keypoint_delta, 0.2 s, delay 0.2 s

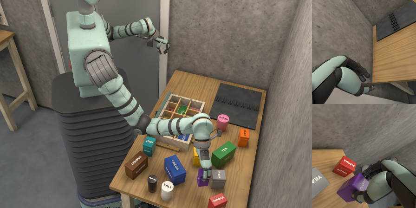R 201 1000 683, 0 100 0, 7 0 -100, 33, tips 13 17 105, 18 62 106, 3 63 105. L 47 949 1479, 0 100 0, -97 0 -25, 13, tips 13 -26 105, 18 -52 106, 3 -52 105. Base. Camera 1136, 0 68 74, 100 -1 0

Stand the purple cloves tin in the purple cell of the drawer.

R468476579486500482512500519t501513498i500492499m500495499 L500500501495500498504500500t500500500i500501500
